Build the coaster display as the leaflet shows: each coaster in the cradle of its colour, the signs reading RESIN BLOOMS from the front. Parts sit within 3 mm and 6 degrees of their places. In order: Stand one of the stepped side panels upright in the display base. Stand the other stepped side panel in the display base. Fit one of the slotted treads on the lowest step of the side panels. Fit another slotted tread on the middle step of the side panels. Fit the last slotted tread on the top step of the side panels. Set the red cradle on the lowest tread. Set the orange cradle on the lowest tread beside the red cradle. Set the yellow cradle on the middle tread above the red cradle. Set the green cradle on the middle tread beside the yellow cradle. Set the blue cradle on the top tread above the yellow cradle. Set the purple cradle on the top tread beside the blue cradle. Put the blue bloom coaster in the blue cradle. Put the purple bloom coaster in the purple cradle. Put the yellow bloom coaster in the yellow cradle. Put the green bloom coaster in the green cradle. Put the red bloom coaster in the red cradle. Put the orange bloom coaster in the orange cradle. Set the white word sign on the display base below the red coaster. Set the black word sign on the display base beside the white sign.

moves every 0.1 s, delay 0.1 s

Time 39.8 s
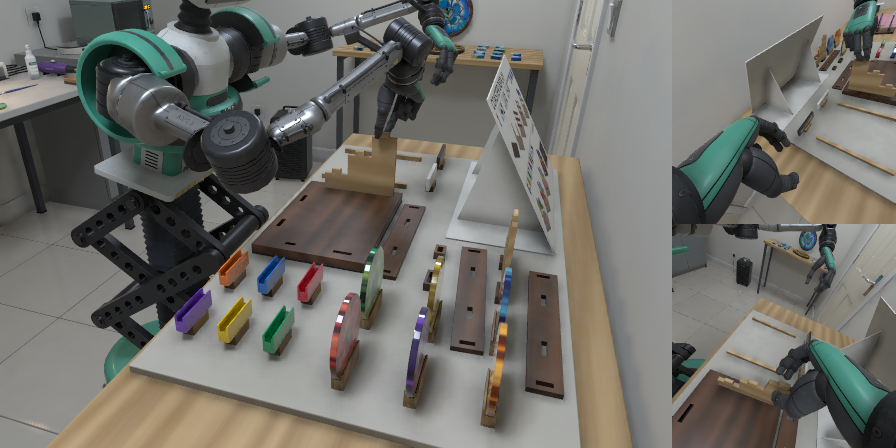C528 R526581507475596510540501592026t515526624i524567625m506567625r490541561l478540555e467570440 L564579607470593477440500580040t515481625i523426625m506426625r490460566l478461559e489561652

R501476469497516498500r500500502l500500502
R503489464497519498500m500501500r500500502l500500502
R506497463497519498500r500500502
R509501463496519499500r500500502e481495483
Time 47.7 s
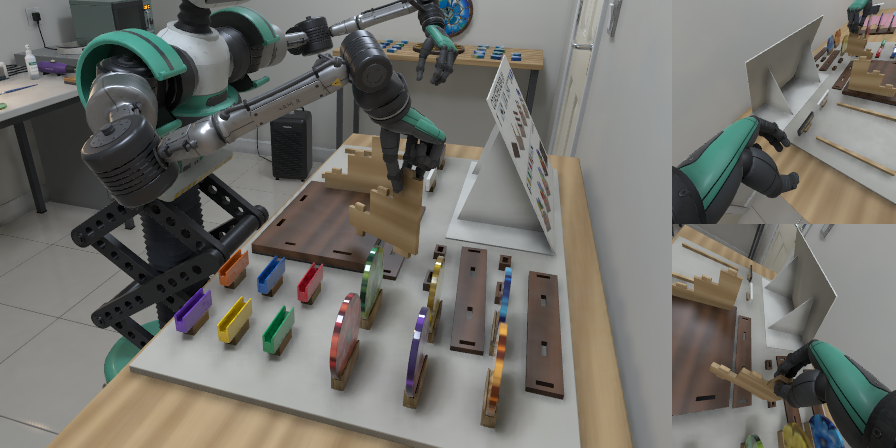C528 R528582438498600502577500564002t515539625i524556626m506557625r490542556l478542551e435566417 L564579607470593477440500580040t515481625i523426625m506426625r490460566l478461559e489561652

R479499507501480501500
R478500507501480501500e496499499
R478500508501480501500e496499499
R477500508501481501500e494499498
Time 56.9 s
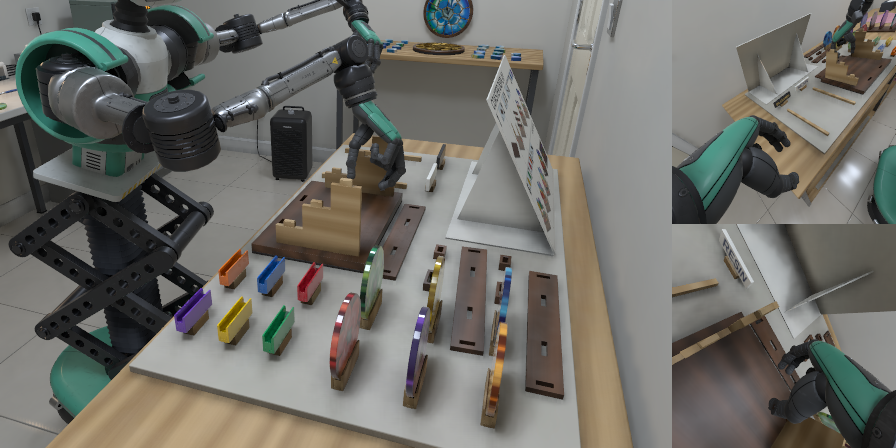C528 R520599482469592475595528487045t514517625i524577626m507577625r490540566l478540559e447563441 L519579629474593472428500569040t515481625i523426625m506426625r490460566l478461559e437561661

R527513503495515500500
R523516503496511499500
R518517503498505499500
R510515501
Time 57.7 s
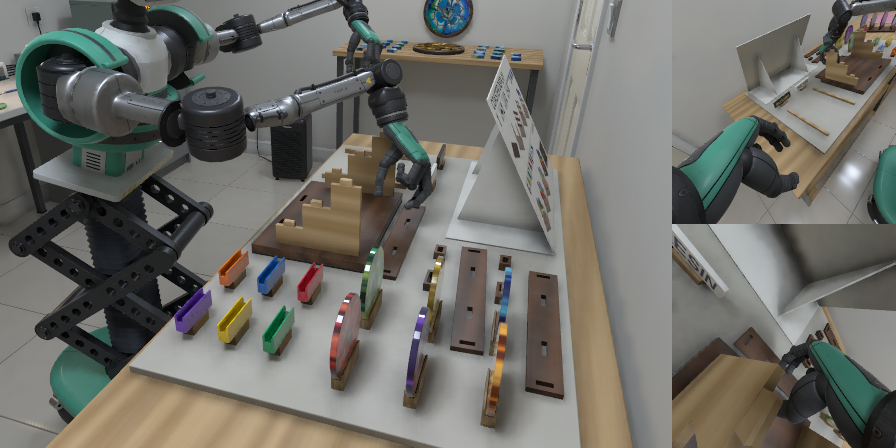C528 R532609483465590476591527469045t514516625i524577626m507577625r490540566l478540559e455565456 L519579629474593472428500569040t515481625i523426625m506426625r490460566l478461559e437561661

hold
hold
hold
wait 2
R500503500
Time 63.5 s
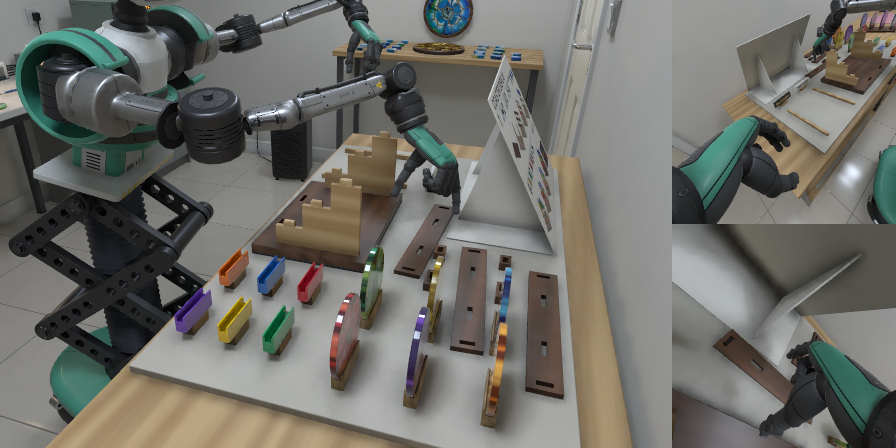C528 R545607476481597488592514464072t515488623i516605624m506544576r490540566l478540559e455565454 L519579629474592472428500569040t515481625i523426625m506426625r490460566l478461559e437561661

hold
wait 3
R500500496502500498500t500502501i499492502
R500501492503501496500t500507501i499486502
R501503490504502494500t500512501i500483497
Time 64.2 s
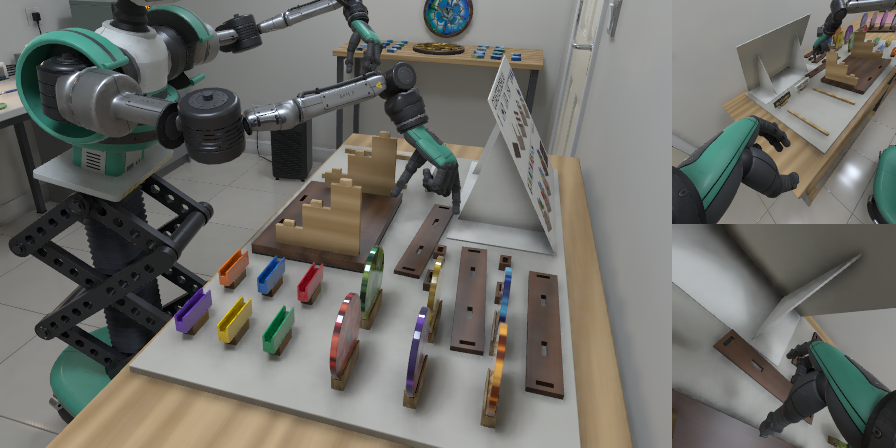C528 R545607476481598489592513464071t515488623i515604624m506544575r490540566l478540559e454566454 L519579629474592472428500569040t515481625i523426625m506426625r490460566l478461559e437561661

R501504491505502492500t500514501i500488494
R500506491505502492500i500490486
R500507492505502492500t500505499i500496492
R500508493505502493500t500500497i500496492
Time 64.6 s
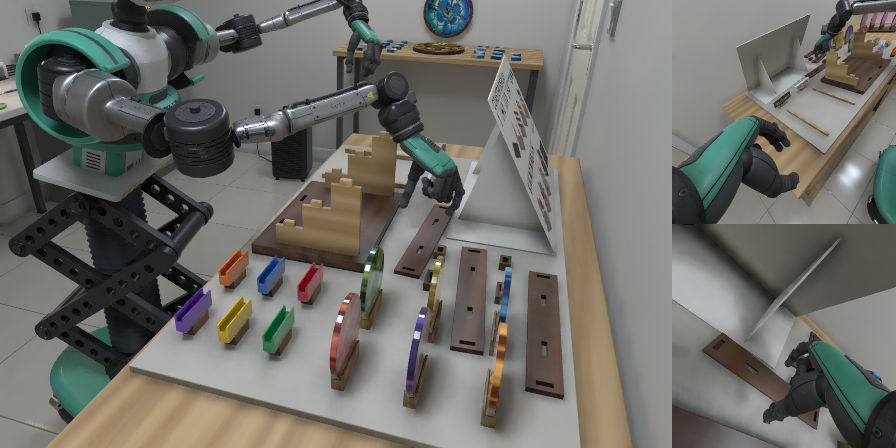C528 R546609472491599495592506462045t515504626i515584618m506544575r490540566l478540559e450569447 L519579629474592472428500569040t515481625i523426625m506426625r490460566l478461559e437561661

R500509493504502494500t500504493i500498496
R500511494503502496500t500509486
R500512497501501498500t500510492i500498500
R500511499t500506501i501494498m500500498r500500499l501500499e499501499
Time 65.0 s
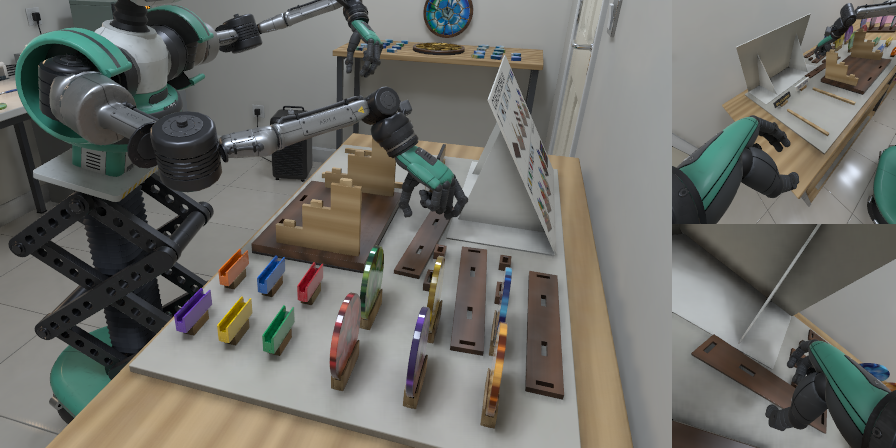C528 R546613470500600501591500459038t516509619i515580610m506544575r490540566l478540559e447572442 L519579629474592472428500569040t515481625i523426625m506426625r490460566l478461559e437561661

R500508500t499498501i500500499m500499500r500500501l501499501
R500504500t500500495i500501500
R499503500t500504496i500499500m500500499r500500499l500500499
R500501500t500499497i500502501m500501500r501500500l500501500
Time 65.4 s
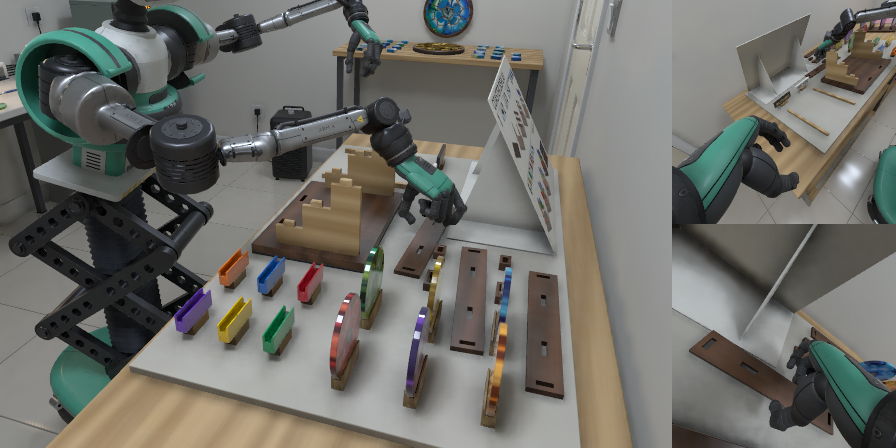C528 R546617469500600500591500459033t515513615i516578609m506543574r490540566l479539560e446573442 L519579629474592472428500569040t515481625i523426625m506426625r490460566l478461559e437561661

Rt500499500i500499500r500500499
Rt500503499i500496499m500500499r500500499l500500499
Rt500500499i500500499m500499500r499500500l500499500
Rt500500496i500503500r500500501
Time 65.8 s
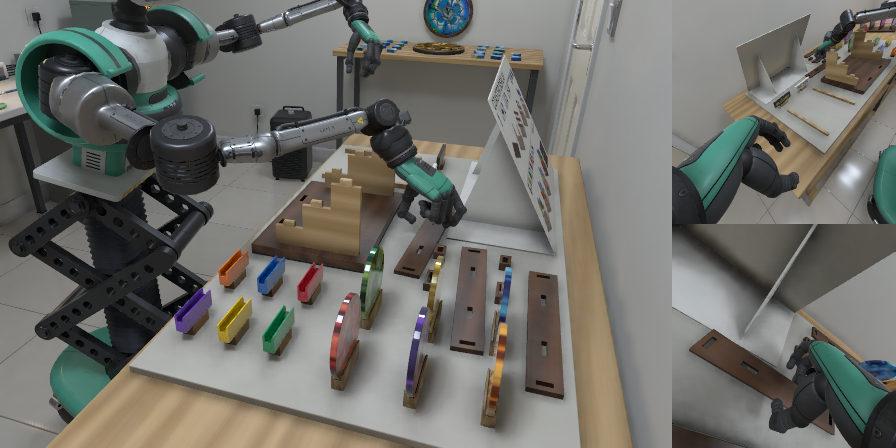C528 R546617469500600500591500459029t515515612i516576609m506544573r490540565l479540559e446573442 L519579629474592472428500569040t515481625i523426625m506426625r490460566l478461559e437561661

Rm500500501
hold
hold
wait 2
R500502499
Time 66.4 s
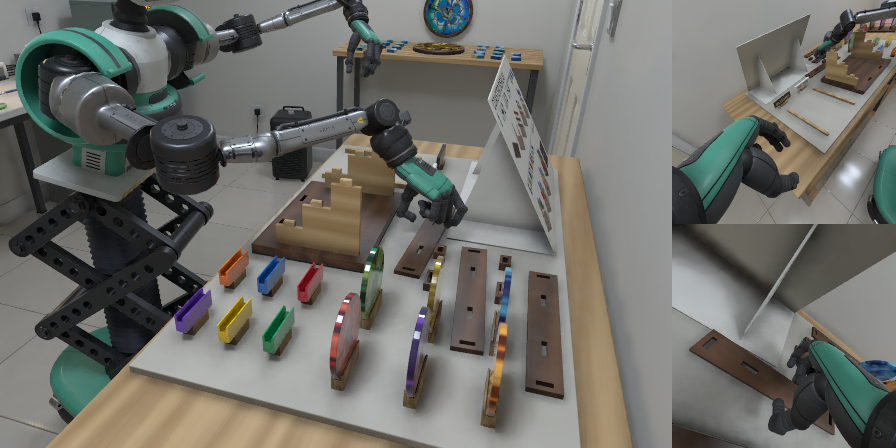C528 R546617469500600500591500459032t515514609i516580610m506544574r490540566l479539559e446573442 L519579629474592472428500569040t515481625i523426625m506426625r490460566l478461559e437561661

R500506499500499500500
R500510499
R500513499
R500513500
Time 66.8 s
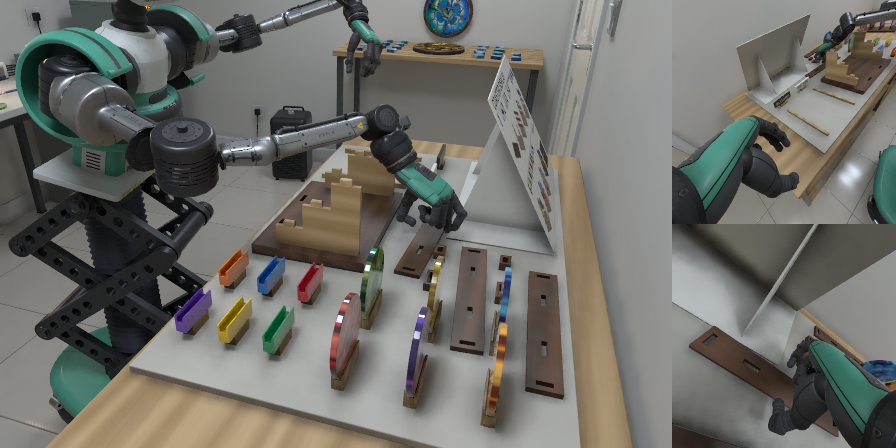C528 R546619469500600500592500460032t515514609i516580610m506544574r490540566l479539559e446574442 L519579629474592472428500569040t515481625i523426625m506426625r490460566l478461559e437561661

R499511500
R499506500
R500503500
R500501500
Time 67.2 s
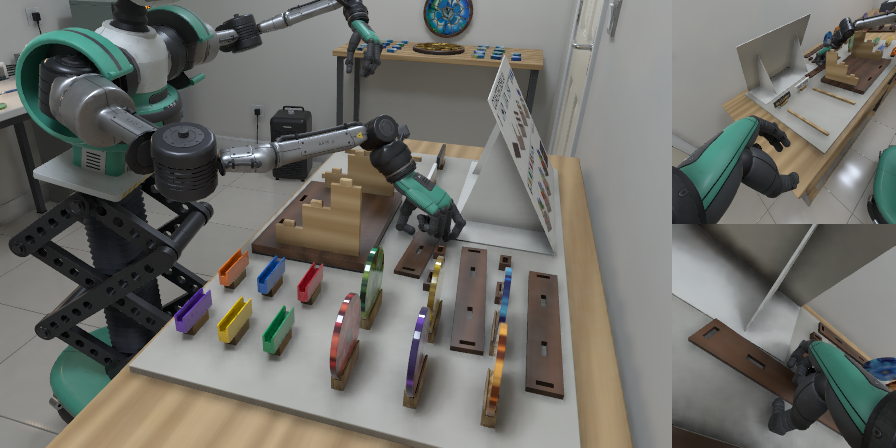C528 R546624469500600500592500460032t515514609i516580609m506544574r490540566l479539559e446576442 L519579629474592472428500569040t515481625i523426625m506426625r490460566l478461559e437561661

hold
R500501500
hold
Ri499500501
Rt500500501
hold
Rt501505498i501495498
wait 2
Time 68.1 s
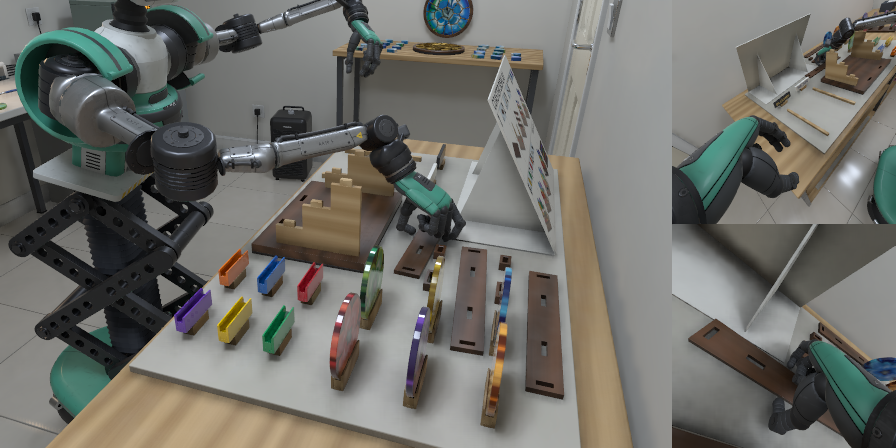C528 R546624469500600500592500460029t516516608i516577609m506544574r490540566l479539559e446576442 L519579629474592472428500569040t515481625i523426625m506426625r490460566l478461559e437561661

Rt501503499i501496500
Rt500500499i500499500
Rt500503499i500497499m500500499r500500499
Rt500505499i501495498m500500497r500500497l501501498
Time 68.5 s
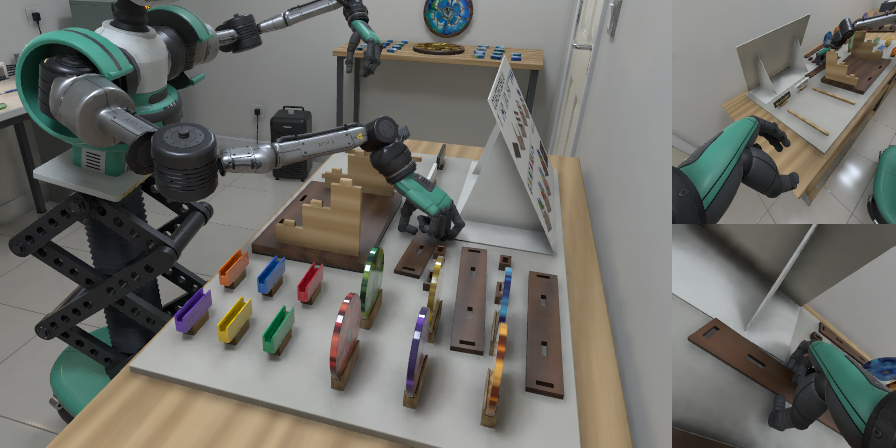C528 R546624469500600500592500460026t516518606i516575608m506544574r490540566l479539559e446576443 L519579629474592472428500569040t515481625i523426625m506426625r490460566l478461559e437561661

Rt500507499i501494498
R499498500m500500497r500500497l501501497
R499494500i501494498m500500497r500500497
R500488500t501506499m500500497r500500497l500500498
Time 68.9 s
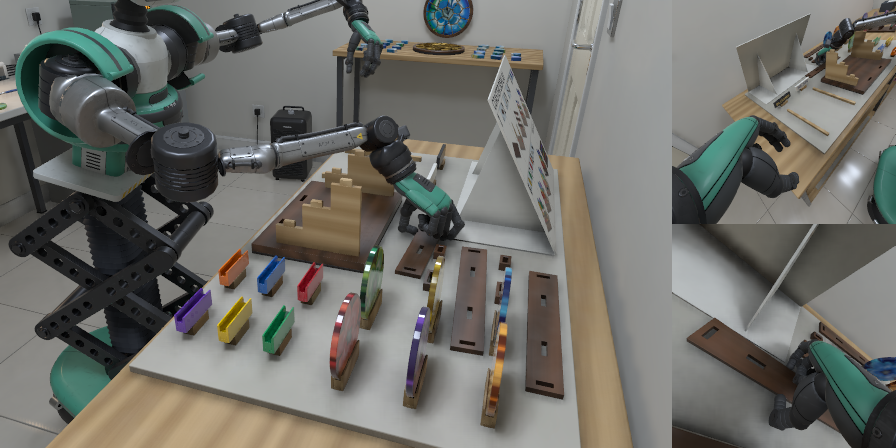C528 R546624469500600500592500460024t516519606i517574607m506544571r490540563l479540557e446576443 L519579629474592472428500569040t515481625i523426625m506426625r490460566l478461559e437561661

R500483500m500500497r500500497l500500498
R500483500
R500487500m500500497r500500497l500501498
R500493500
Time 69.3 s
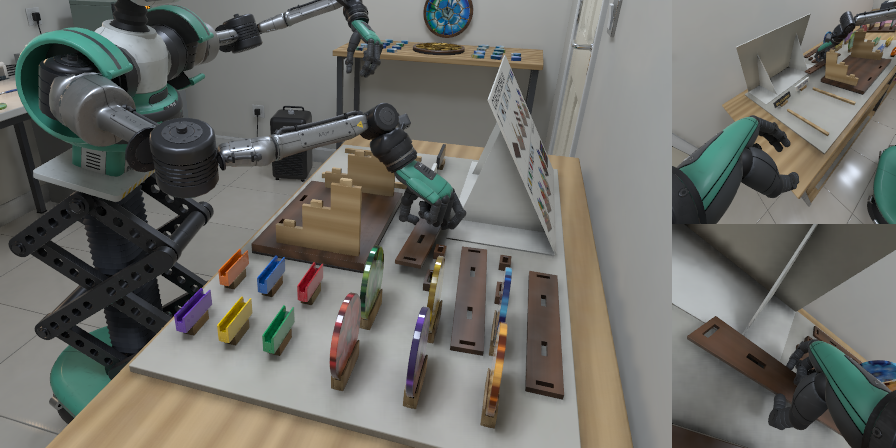C528 R546618469500600500592500460024t517519607i517574607m506544567r490540560l479540554e446574442 L519579629474592472428500569040t515481625i523426625m506426625r490460566l478461559e437561661

Rm501500497r500501498l500501498
hold
Rm500501498r499501499l500501498
hold
Rm500501499r500501499
R499499500
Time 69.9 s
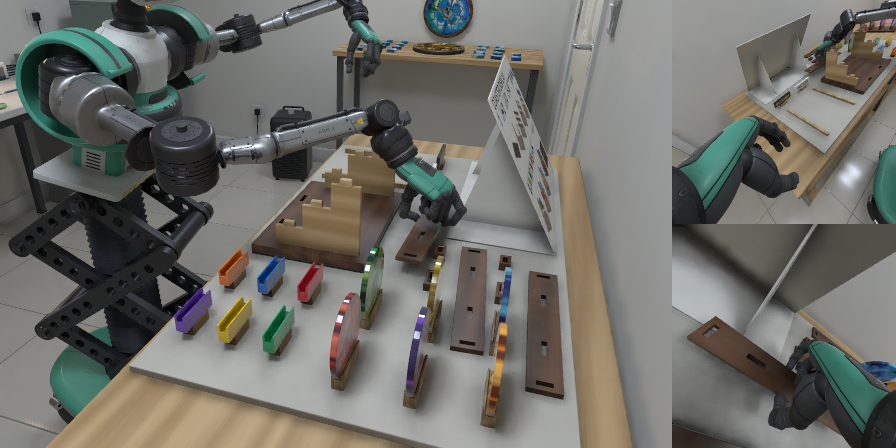C528 R546617469500600500592500460024t517519607i517574607m507544564r490541557l478541552e446573442 L519579629474592472428500569040t515481625i523426625m506426625r490460566l478461559e437561661

hold
Rr499501499
R500499500
R500497500
R499484500
R498470500
R495456501
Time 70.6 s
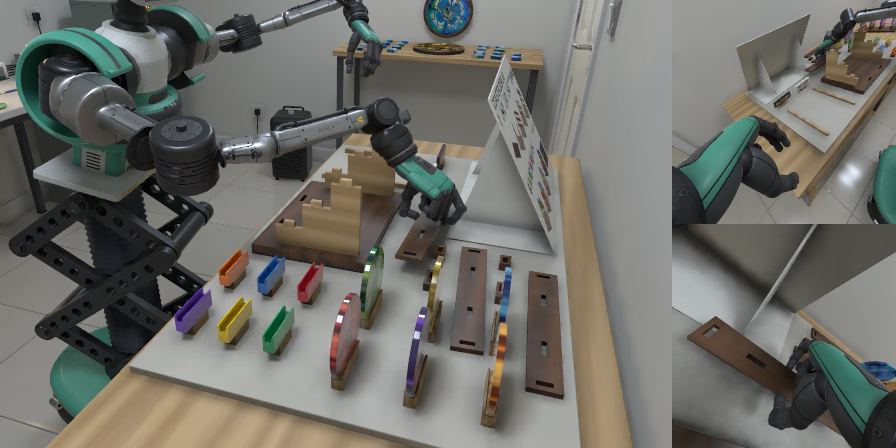C528 R546615469500600500592500460025t517519607i517574607m507545563r490542556l478542551e446573442 L519579629474592472428500569040t515481625i523426625m506426625r490460566l478461559e437561661

R490451503e501479496
R484448505e498477493
R479450506499499501500
R472454508499498501500
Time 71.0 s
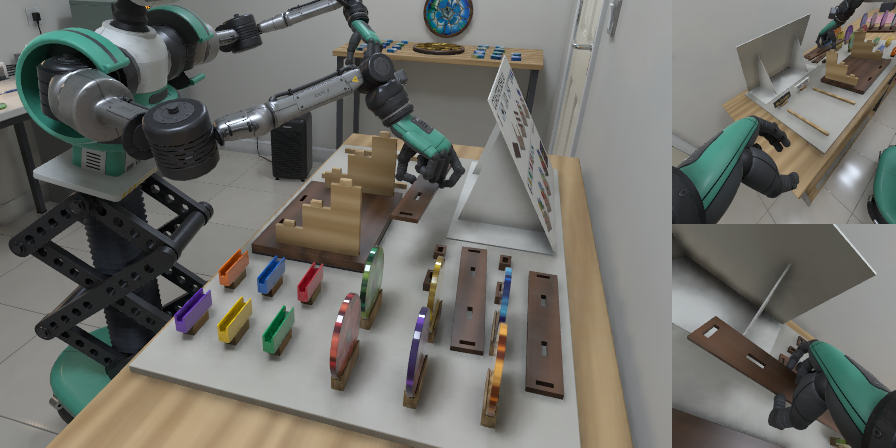C528 R543596470500600500592500460025t517519607i517574607m507545563r490542556l478542551e446565440 L519579629474592472428500569040t515481625i523426625m506426625r490460566l478461559e437561661

R466459509500498501500
R460465511500498501500
R456472512500498501500
R453481514500498501500e486493485
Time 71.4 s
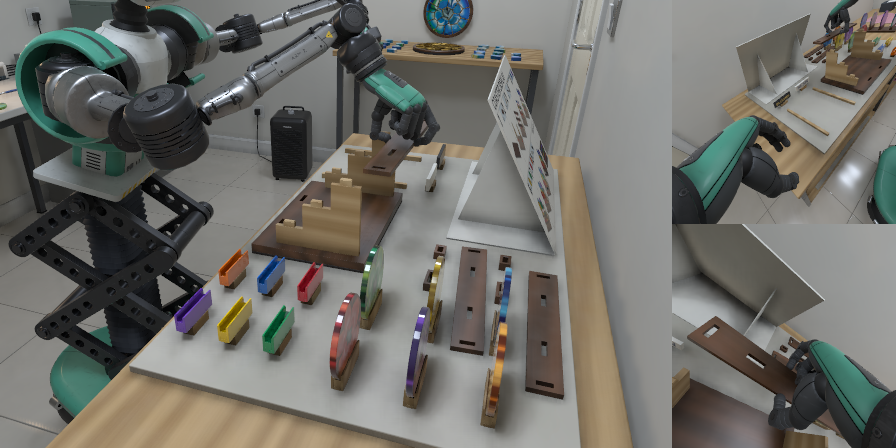C528 R529579474500600500593500462025t517519607i517574607m507545563r490542556l478542551e442560435 L519579629474592472428500569040t515481625i523426625m506426625r490460566l478461559e437561661

R450491515500498502500
R449504515499498502500
R452516514500498502500
R459530512500498502500
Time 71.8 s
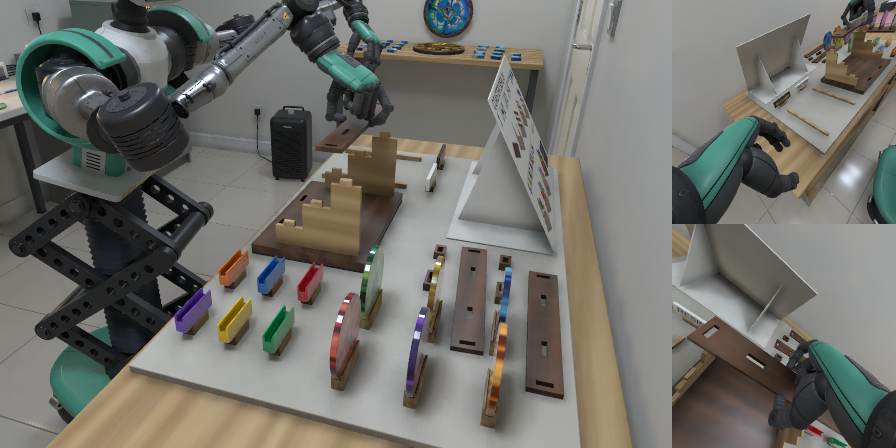C528 R512574480500600499594500465025t517519607i517574607m507545563r490542556l478542551e436559429 L519579629474592472428500569040t515481625i523426625m506426625r490460566l478461559e437561661

R467540510500498501500
R477548507e484516490
R485550505e486515492
R492544503
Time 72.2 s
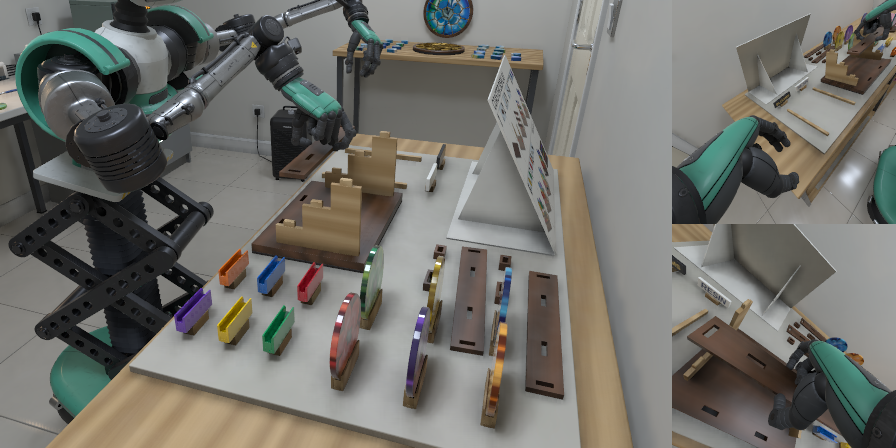C528 R497587485499600498594500467025t517519607i517574607m507545563r490542556l478542551e429565424 L519579629474592472428500569040t515481625i523426625m506426625r490460566l478461559e437561661

R496536501
R499523501
R500513500
R500505500
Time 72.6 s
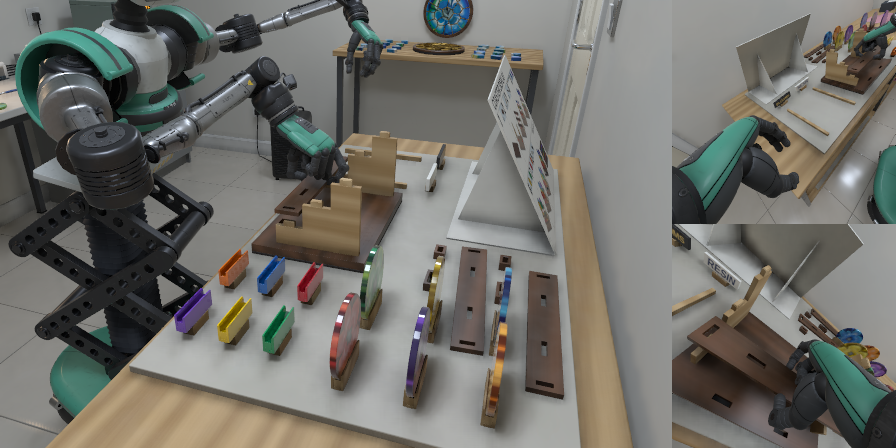C528 R494605486499600498594501467025t517519607i517574607m507545563r490542556l478542551e426570423 L519579629474592472428500569040t515481625i523426625m506426625r490460566l478461559e437561661

hold
R500500500
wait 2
R499500500
R499502500
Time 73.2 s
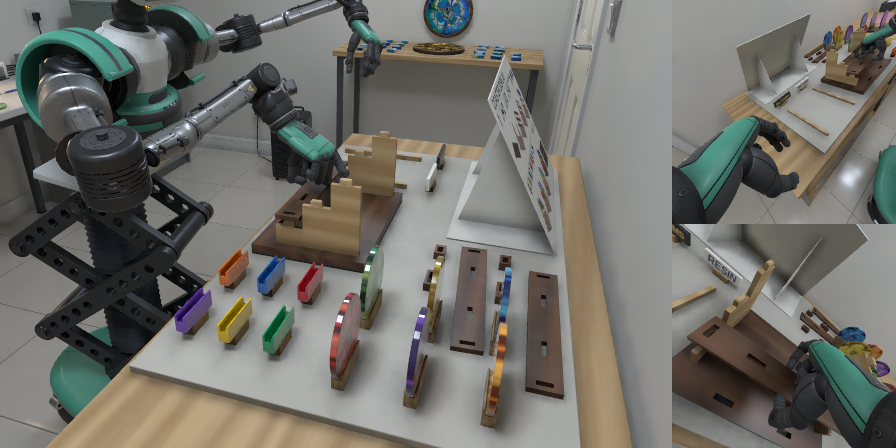C528 R494606486499600499594501467025t517519607i517574607m507545563r490542556l478542551e426571423 L519579629474592472428500569040t515481625i523426625m506426625r490460566l478461559e437561661

R500503500
R500503501
R500502501
R499502500
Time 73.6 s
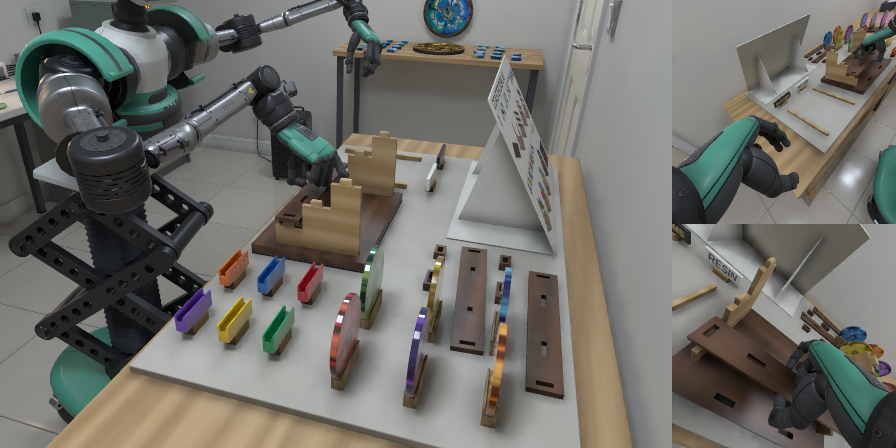C528 R494608486499600499594501467025t517519607i517574607m507545563r490542556l478542551e426571423 L519579629474592472428500569040t515481625i523426625m506426625r490460566l478461559e437561661

R499502500
R499502500
R500503500
R500505500
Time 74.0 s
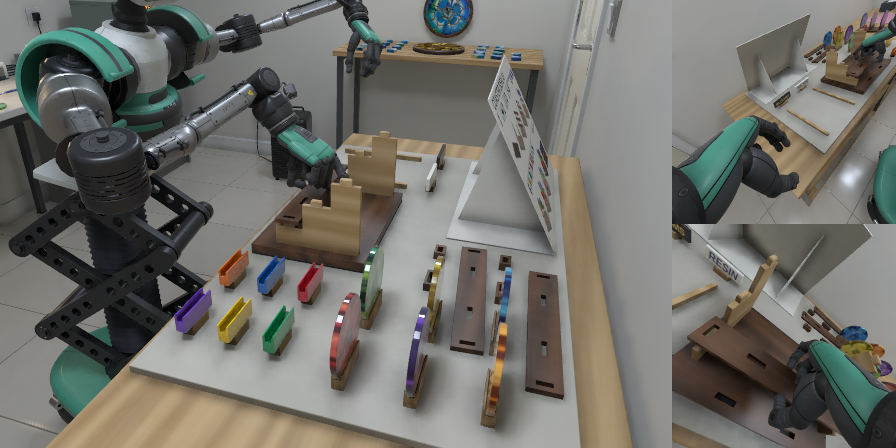C528 R494608486499600499594501467025t517520607i517574607m507545563r490542556l478542551e425571423 L519579629474592472428500569040t515481625i523426625m506426625r490460566l478461559e437561661

R500505500
R500505500
hold
R499502500
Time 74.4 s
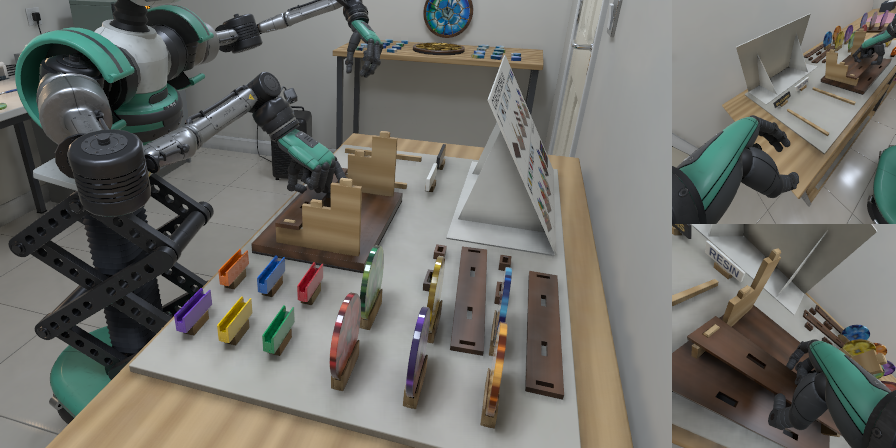C528 R494611486499600498594501467025t517519607i517574607m507545563r490542556l478542551e425572423 L519579629474592472428500569040t515481625i523426625m506426625r490460566l478461559e437561661

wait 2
R500500500t500505499i500495500r500501500
R500499500t500502500i500498500r500501500
Rt500499500i500501500r500499500
Rt499499500r500499500
Rt499498500i500502499
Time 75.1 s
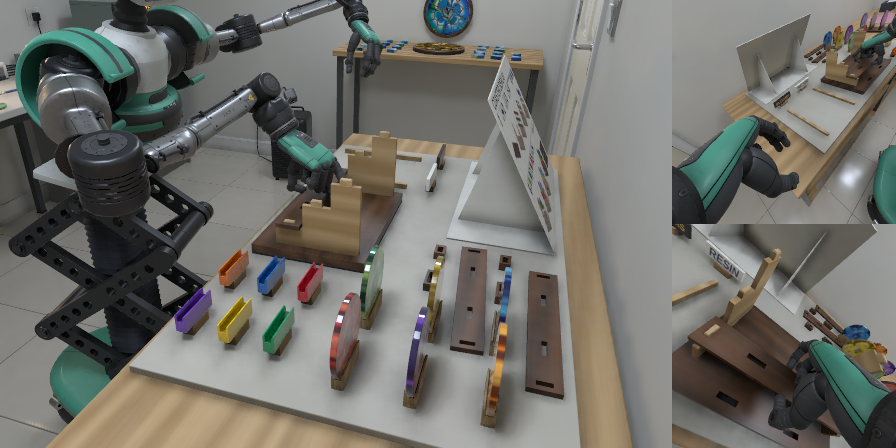C528 R494611486499600498594501467026t516519607i517575607m507545563r490542556l478542551e425572423 L519579629474592472428500569040t515481625i523426625m506426625r490460566l478461559e437561661

R500497498t500497501i500502500
R501486493t500496503i500503502
R503474485t500497502i499503502m500500502r500500501l500499501
R506466475499501501500i499502502m500499505r500498503
R508463466499503501500m500500506r500499506l501498505
